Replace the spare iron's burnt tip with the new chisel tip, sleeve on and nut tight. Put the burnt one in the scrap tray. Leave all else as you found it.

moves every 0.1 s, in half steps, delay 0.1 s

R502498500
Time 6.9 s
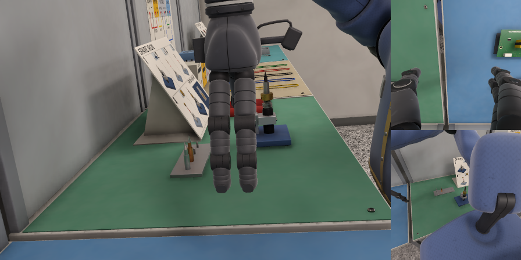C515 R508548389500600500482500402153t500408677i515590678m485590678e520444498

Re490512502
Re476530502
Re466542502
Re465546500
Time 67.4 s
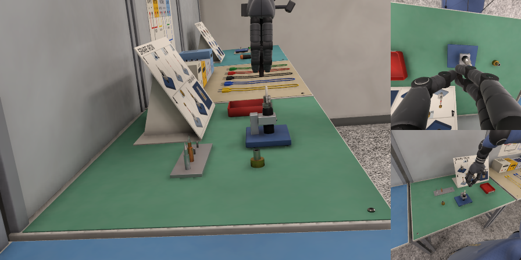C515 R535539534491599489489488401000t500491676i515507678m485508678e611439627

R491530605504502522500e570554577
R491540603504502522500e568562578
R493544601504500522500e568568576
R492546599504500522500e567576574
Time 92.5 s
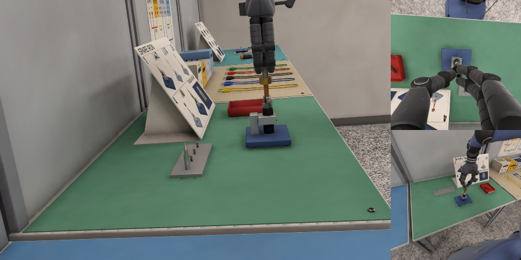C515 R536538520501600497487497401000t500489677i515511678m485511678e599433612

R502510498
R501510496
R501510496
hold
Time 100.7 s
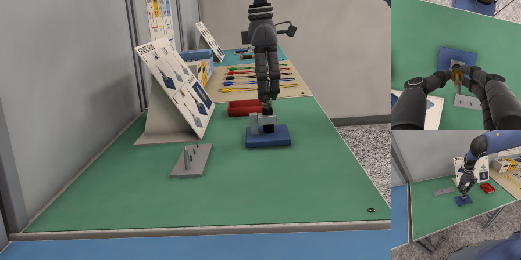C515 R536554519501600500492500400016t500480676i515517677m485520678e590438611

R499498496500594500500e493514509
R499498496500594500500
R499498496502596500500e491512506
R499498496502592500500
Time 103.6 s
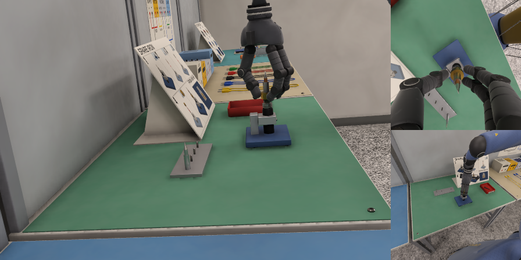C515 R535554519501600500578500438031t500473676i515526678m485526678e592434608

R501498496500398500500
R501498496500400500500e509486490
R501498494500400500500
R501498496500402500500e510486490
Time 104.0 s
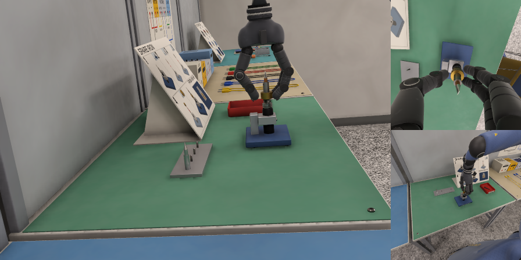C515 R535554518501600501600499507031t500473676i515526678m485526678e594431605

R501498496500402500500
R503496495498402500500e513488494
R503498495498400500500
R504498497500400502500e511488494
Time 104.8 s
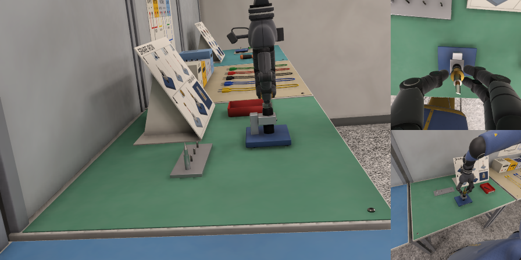C515 R535554518500600501504499600031t500473676i515526678m485526678e599425599

R504498497500400500500e513488494
R504498497500400500500
R504498499500404500500e513488492
R502496500500412500500
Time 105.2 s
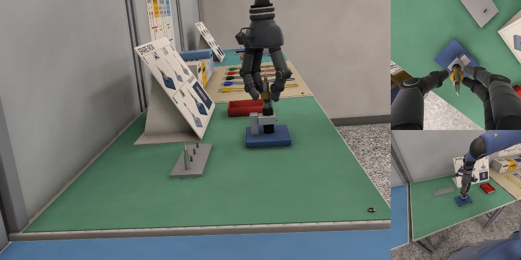C515 R536554518499600501436499577031t500473676i515526678m485526678e601422597

R502496500500428500500
R502498498500460498500e504498499
R502500498500486500500
R502498498500498500500
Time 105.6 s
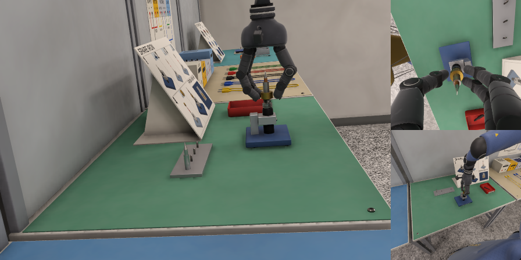C515 R536554518500600500407500536031t500473676i515526678m485526678e603420596

hold
hold
R502498498500502500500t500504500i500496500m500495500
hold
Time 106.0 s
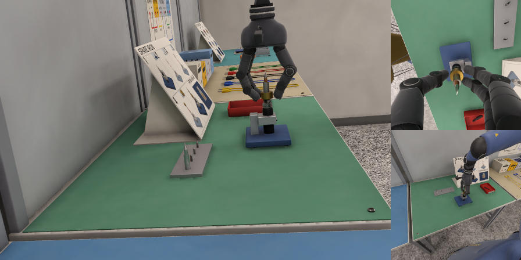C515 R536554518500600500406500535031t500473676i515526678m485526678e603420596

R501498496500504500500t500505500
Rt500504500i500496500m500495500
R502496498502502500500t500499500i500496500m500499500
R502496498502506500500t500499500
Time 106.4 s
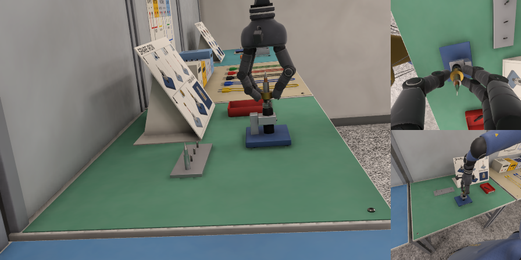C515 R536554518500600500407500537023t500477677i515522678m485521678e603420596

R501498496500522500500i500496501
R501498496500540500500t500509497i500495498m500493497
R500498498500564500500t500518493i500489495m500485495e491510510
R499498496500586500500t500524490i500484493m500480493
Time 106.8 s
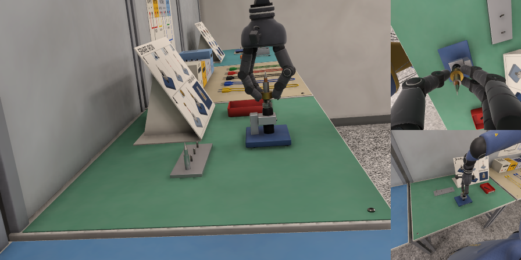C515 R536554518500600500414500551020t500477676i515519678m485521678e602421596

R499498496500598500500e488514514
R500496498500600500500i500485494
R499496496502598500500
R500498498502598500500m500481493e486518515
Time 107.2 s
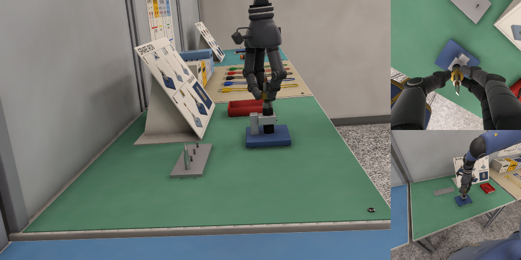C515 R536554518500600500465500594016t500480675i515517677m485519678e600423599

R499496496500598500500
R502496498500598502500e491516516
R502498498500600500500
R501496496502600500500e488514512
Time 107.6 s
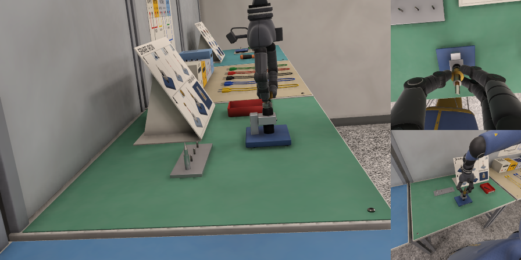C515 R535554518500600500535500594016t500480675i515518677m485519678e598427601

R500496498500598500500
R501496496500598500500e490516514
R502496498500598500500
R501496496502598500500e490514512
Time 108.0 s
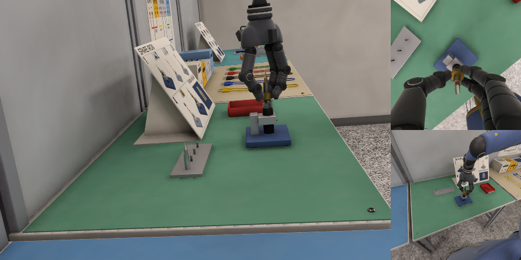C515 R535554518501600500589500546016t500480675i515518677m485519678e595430604

R501496496502598500500
R501496496502598502500e490516512
R501496496500598502500e492516514
R501496496500600500500
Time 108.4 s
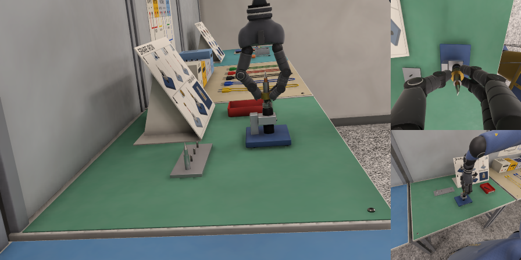C515 R535554519500600500597500476016t500480675i515518677m485519678e593433606

R501496496500598500500e492516514
R501496496500598500500
R501496496500600500500e494514511
R501496496500600500500
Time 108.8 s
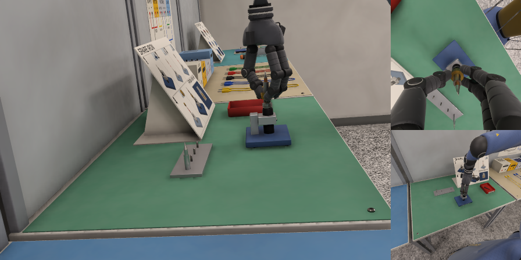C515 R536554519500600500557500418016t500480676i515518677m485519678e592436609

R501496494502598500500
R499496494500600500500e491514510
R499496494500600500500
R501496496500598500500e493514509
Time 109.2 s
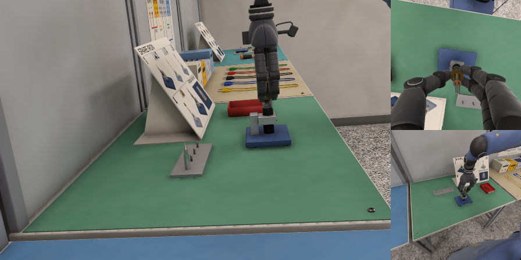C515 R536554519500600500486500401016t500480676i515517677m485519678e590439611

R499496496500598500500
R499496496502598500500e491514508
R499496496502594500500
R499496496500584502500e495510507
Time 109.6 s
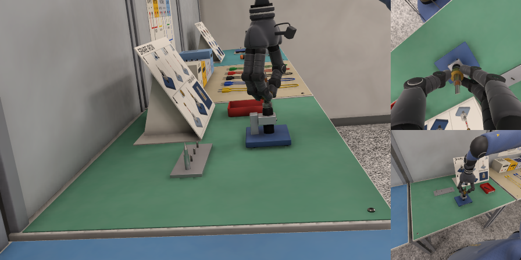C515 R536554519500600500424500435016t500480676i515517677m485519678e588441612

R499496496500562502500
R500496498500532500500
hold
R500496498
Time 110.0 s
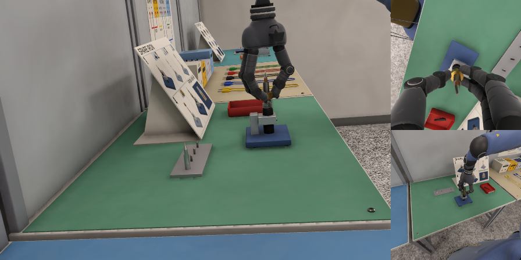C515 R536554518500600500403500475016t500480676i515517677m485519678e587443613

hold
Rt500512495i500492497m500489496
Rt500501500i500499500m500499500
R500496498500496500500t500499500i500501500m500501500
Rt500498500i500503500m500503500
R502498498500488500500t500497500i500504500m500504500
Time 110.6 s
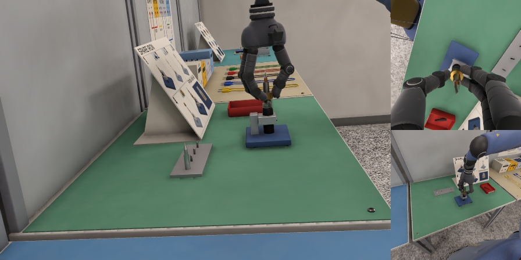C515 R536554518500600500403500474020t500477676i515519678m485520678e587443613

R502498498500472502500t500496500i500505500m500506500
R500498498500448502500t500496500i500505500e506494499
R500498498500424500500
R500498498500408500500t500499500m500501500e510490496
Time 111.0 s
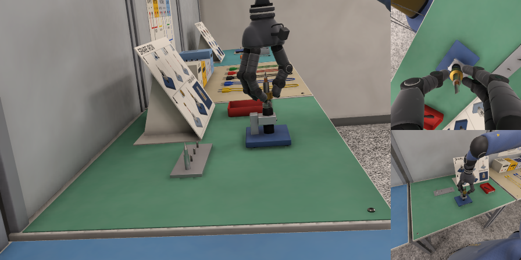C515 R536554518500600500414500449030t500473676i515524678m485526678e588442613

R500498500500402500500
R500496498500400500500e510488496
R500498498500400500500
R500498498500402500500i500501501e509490494
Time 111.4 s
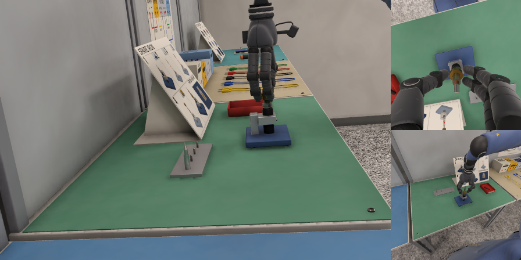C515 R536554519500600500469500405031t500473676i515525678m485526678e589440611

R500498498500402502500
R500496498500402502500e509488494
R500498498500400500500
R499498496500400500500e507488491
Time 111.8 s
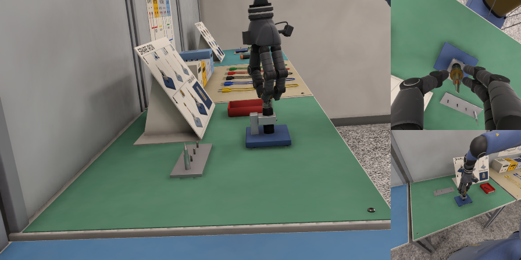C515 R535554519500600500540500408032t500473676i515526678m485526678e591437610

R499498496500400500500
R501496496500402500500e510486490
R501498496500402500500
R501496494500402502500e509488492
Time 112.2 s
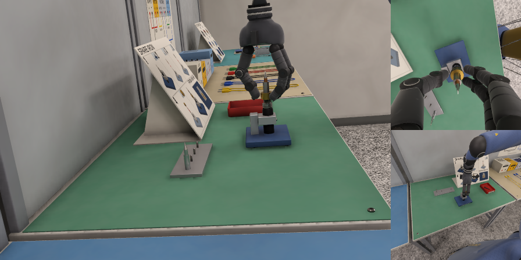C515 R535554518501600500591499459032t500473676i515526678m485526678e593434607

R499498496500402502500
R501498496500402500500e511486492
R501498496500400500500
R503496495500402500500e511486492
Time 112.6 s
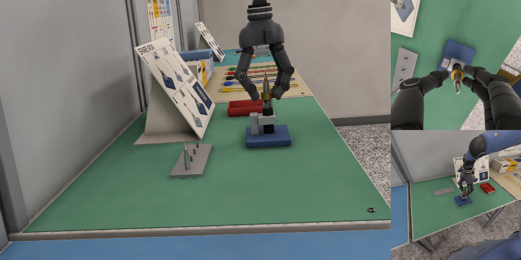C515 R535554518500600500595500530032t500473676i515526678m485526678e594431605

R503498495500402500500
R503498495500402500500e513486492
R502498498500402500500
R504496497500402500500e513486494
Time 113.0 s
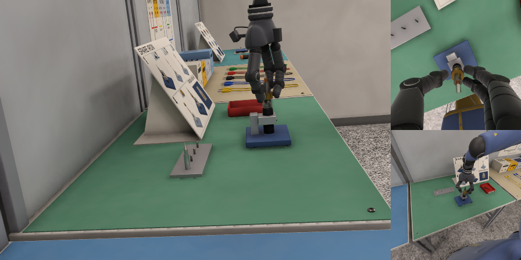C515 R535554518500600501552499586032t500473676i515526678m485526678e597428602

R504496497498402500500
R504498497498402500500e513486492
R502498500500402500500
R504496497500400500500
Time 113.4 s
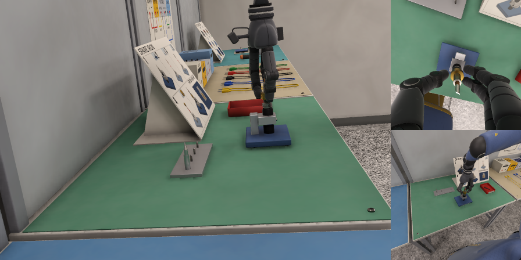C515 R535554518500600500481500598032t500473676i515526678m485526678e599424600

R504498497500402500500e513490492
R502498500500402500500
R502496500500410500500e512488490
R502496500500424500500
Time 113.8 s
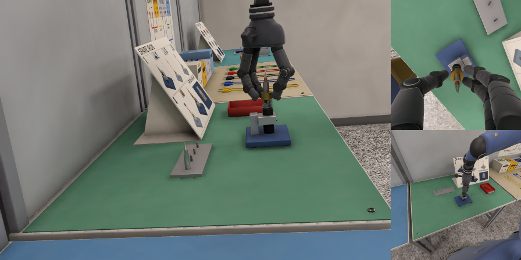C515 R536554518500600500421500562032t500473676i515526678m485526678e602421597

R502498498500450500500
R502500498500480500500
hold
R502498498
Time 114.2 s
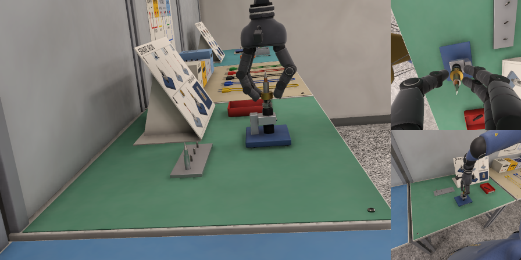C515 R536554518500600500406500535032t500473676i515526678m485526678e603420595

Rt500502500i500496500m500497500
Rt500505500i500494500m500495500
R501498496500502500500i500494500m500495500
R501498496500504500500t500505500i500494500m500495500
R502498498t500505500i500494500m500495500
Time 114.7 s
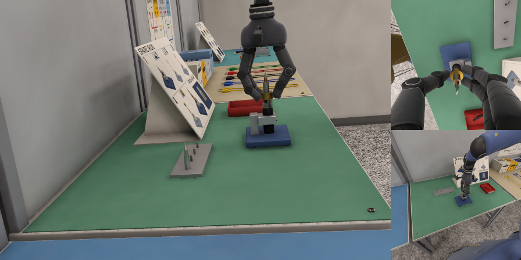C515 R536554518500600500407500536023t500476676i515522679m485522678e603420595

R502498498500502500500t500499500i500494500m500499500
R502498498500504500500t500503499i500497499m500497499
R502500498500518500500t500512495i500490496m500490496
R501500496500536500500t500521491i500485493m500484494e497504505
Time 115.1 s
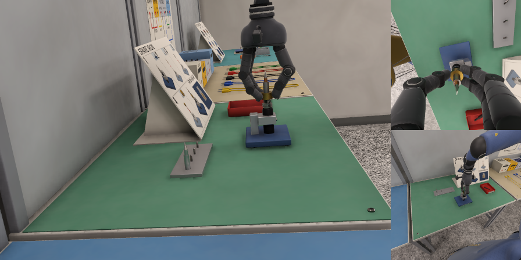C515 R536554518500600500408500538020t500477677i515518679m485521679e603420596

R501498496500560500500t500517493i500487494m500487495
R501498496502584500500
R499498496500596500500t500518492i500485494m500485494e486516515
R499496496500600500500t500521491i500483493m500483493
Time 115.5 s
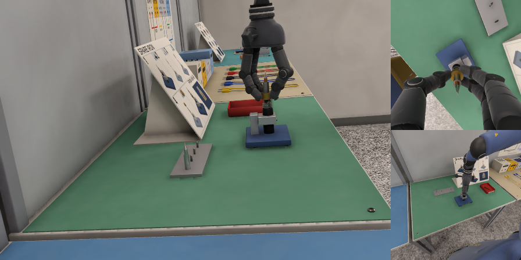C515 R536554518500600500431500572016t500480676i515517678m485519678e601422597

R501496496500598500500t500523490i500482493m500482493
R499498496502598500500m500481493e486516515
R499498496502600500500
R501496496502600500500e488516514
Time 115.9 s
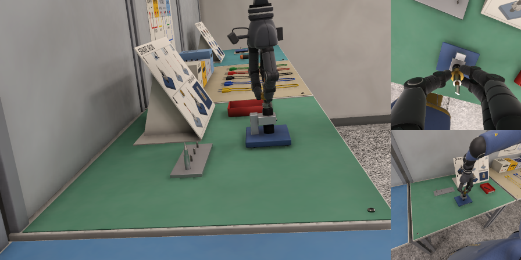C515 R535554518500600500496500600016t500480676i515517678m485519678e599425600

R502498498500598500500
R502498498500598500500e489516516
R502496498500598500500
R501498496500600500500e488516514
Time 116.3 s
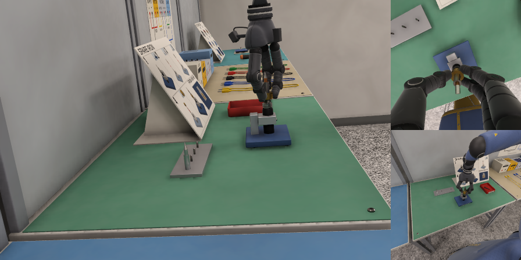C515 R535554518500600500564499577016t500481676i515518678m485519678e597428602

R501498496500598500500
R501496496502598502500
R501498496500598500500e490518514
R501498496500598500500
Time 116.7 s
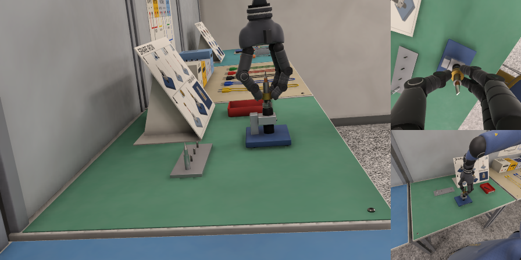C515 R535554519500600501599500515016t500481676i515518678m485519678e594431605

R501496496500598500500
R501498496500598500500e490518514
R501498496500600500500
R501496494500598502500e492516512
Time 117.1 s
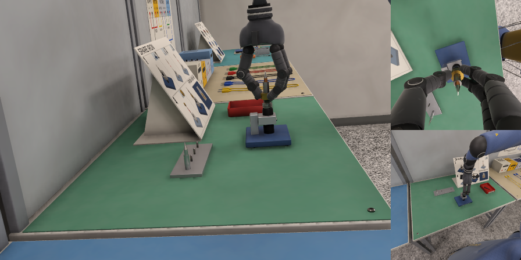C515 R535554519501600500584499445016t500481676i515518678m485519678e592434608

R501498496500598500500
R501498496500600500500e492516512
R501498494500600500500
R501498494502598500500e491514510
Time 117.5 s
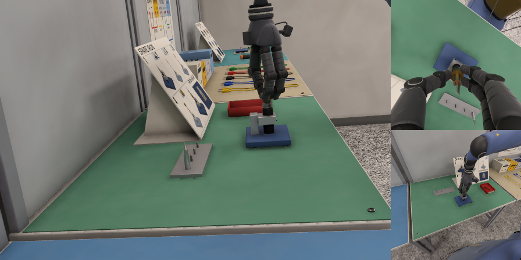C515 R536554519500600500526500403016t500480676i515517678m485519678e591437610

R501498496500598500500
R501498496500600500500e493514509
R499498496500600500500
R501498494502598500500
